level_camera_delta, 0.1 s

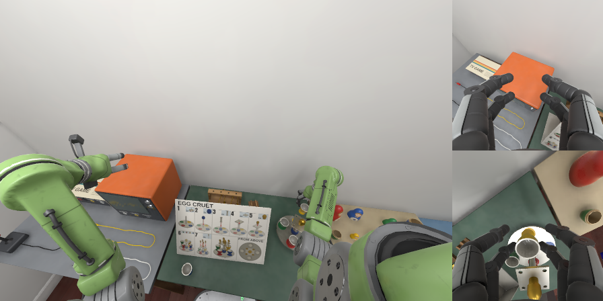R 417 748 372, 1 100 2, 79 1 -62, 58, tips 18 -37 147, 18 37 147, -18 26 150, -18 -27 150. L -389 380 335, -23 64 73, 95 0 30, 46, tips 18 31 146, 18 -32 146, -18 -31 147, -18 31 146. Base. Camera 1683, 0 69 72, 100 0 0

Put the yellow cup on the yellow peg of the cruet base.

R496530485499500501499t500500500i500500500m500489498r500511498 L499500499500500500499i500500500m500500500r500500500 B500500500
